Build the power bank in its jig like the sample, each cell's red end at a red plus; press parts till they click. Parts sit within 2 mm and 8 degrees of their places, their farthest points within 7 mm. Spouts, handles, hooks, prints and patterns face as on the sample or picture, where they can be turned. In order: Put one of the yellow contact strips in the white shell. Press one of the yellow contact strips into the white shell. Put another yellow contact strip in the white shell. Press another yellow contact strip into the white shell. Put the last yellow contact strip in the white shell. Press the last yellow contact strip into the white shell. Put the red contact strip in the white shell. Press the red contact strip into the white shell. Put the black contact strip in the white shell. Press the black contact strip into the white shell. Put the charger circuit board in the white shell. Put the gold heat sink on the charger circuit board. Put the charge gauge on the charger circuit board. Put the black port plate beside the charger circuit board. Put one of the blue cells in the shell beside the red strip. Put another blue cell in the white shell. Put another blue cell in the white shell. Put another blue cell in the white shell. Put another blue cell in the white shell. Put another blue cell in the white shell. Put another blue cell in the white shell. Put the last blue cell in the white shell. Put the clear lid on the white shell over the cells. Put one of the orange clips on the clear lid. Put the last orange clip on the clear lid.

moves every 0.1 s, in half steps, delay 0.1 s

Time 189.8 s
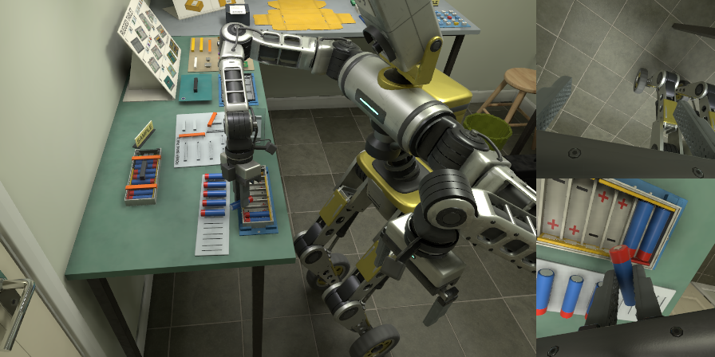C543 R488687428502598478556481419017e480614509 L559644339500600500454500589110e623621334

R540512521496568483500
R540512519498552486500
R525508511499530492500
R507504505
hold
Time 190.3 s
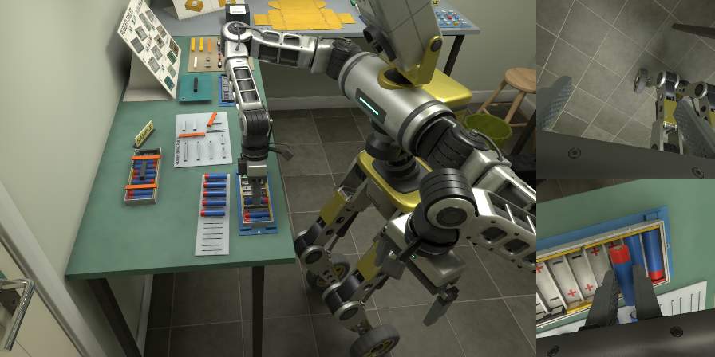C543 R496689432502597475510474404017e481615514 L559644339500600500454500589110e623621334

hold
R502504500
R502510500
R502518500
R500522500
R500522500
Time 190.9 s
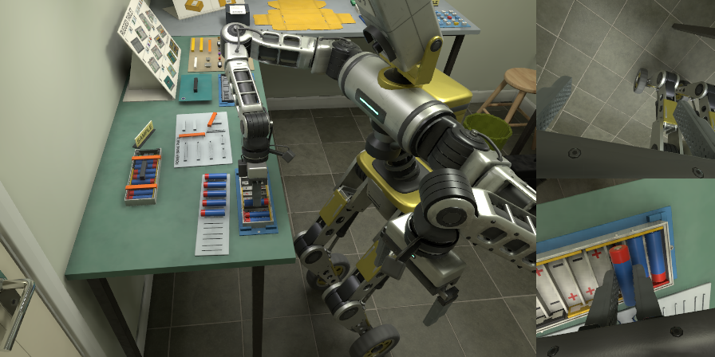C543 R497692432503597475511475404017e480617513 L559644339500600500454500589110e623621334

R500518500
R500510500
hold
hold
R500500500498500500510
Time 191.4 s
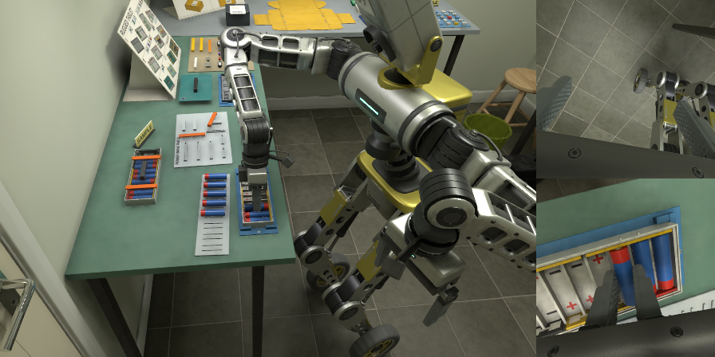C543 R497696432503597475510475404017e480619513 L559644339500600500454500589110e623621334

R500500500498500500505
hold
hold
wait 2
R500492500
R498478500
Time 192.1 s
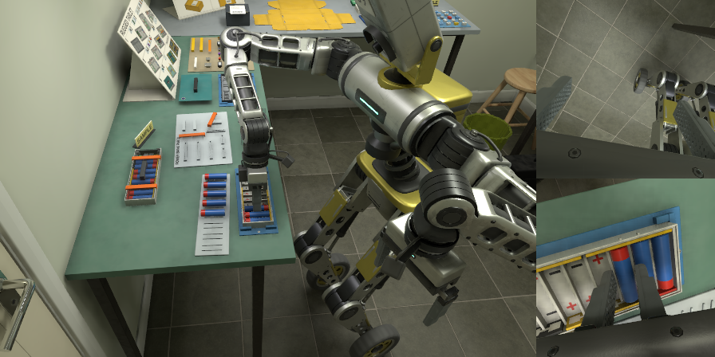C543 R497695432503597474510474404022e480619513 L559644339500600500454500589110e623621334

R494462497502500500500
R482452496506502501504e502468496
R447470492514502500500e501476476
R411492487524504501500e499488458
R395506485526504503500
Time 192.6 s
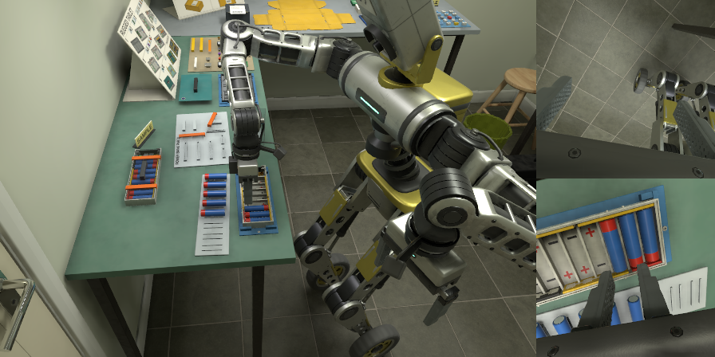C543 R488687431502598481509481402026e481614512 L559644339500600500454500589110e623621334

R399508484526504503500
R425508489520504502500
R452506494514502502500
R476504497
R492500499
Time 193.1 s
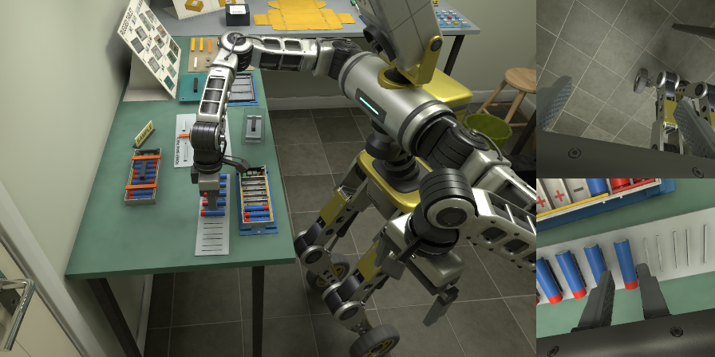C543 R468689428501600500506500400026e481615497 L559644339500600500454500589110e623621334

R498500500
hold
R500504500
R502516500
R502530500
R500532500
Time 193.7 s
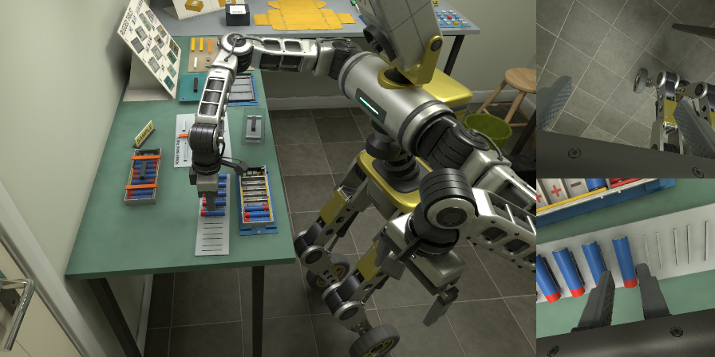C543 R467690428500600500506500400026e481616497 L559644339500600500454500589110e623621334

R500526500
R500520500
R500518500
R500510500
hold
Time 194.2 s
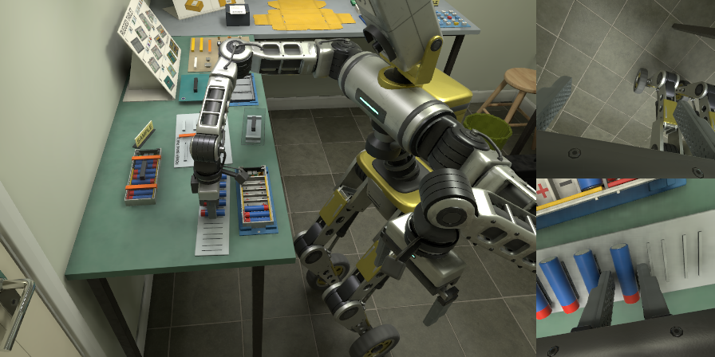C543 R468697428500600500506500400026e481620496 L559644339500600500454500589110e623621334

hold
R500500500500500502474
hold
hold
hold
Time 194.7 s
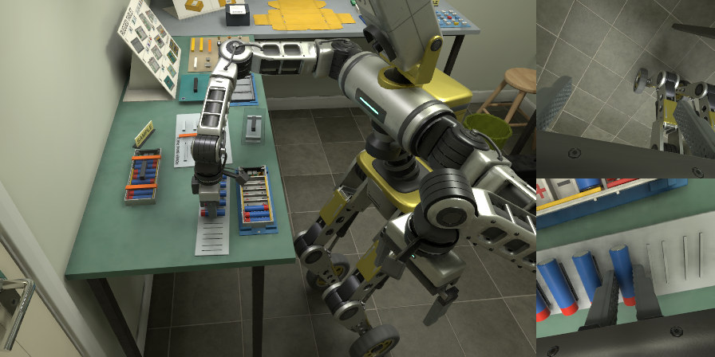C543 R468697428500600500506500400017e481620496 L559644339500600500454500589110e623621334

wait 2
R500490500
R500476500
R502456500500490500500
R506448503498474498500
R512458503496448500500
R518476504494426501500
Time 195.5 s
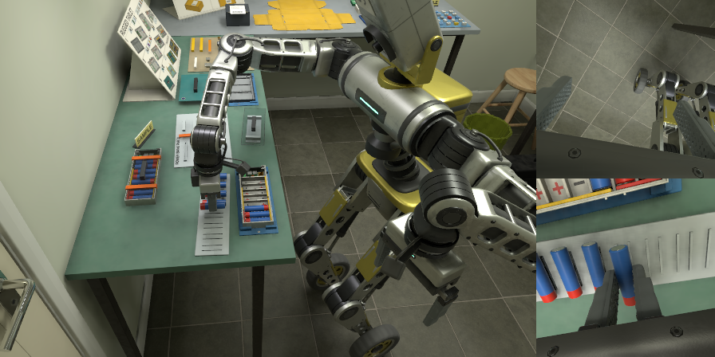C543 R468689428500600499516499401017e481616498 L559644339500600500454500589110e623621334

R517488506494418501500
R517494506494418501500e499496524
R517498506492416503500
R520500504491416505500
R519502506493416507500
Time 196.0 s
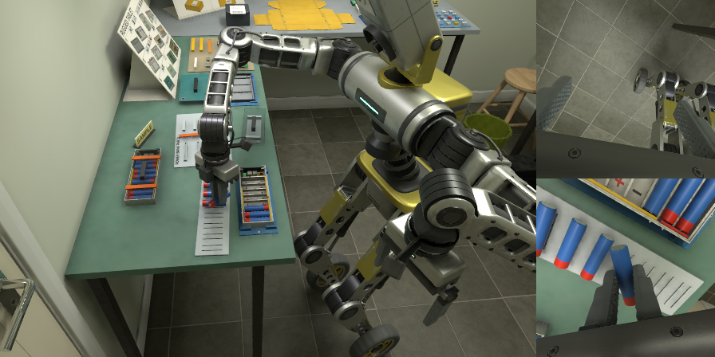C543 R473685430501600493579495439017e480615504 L559644339500600500454500589110e623621334

R517500506493418507500
R519500506493418507500
R519500506493416509500
R519502506491416509500e502502520
R519502506491416511500
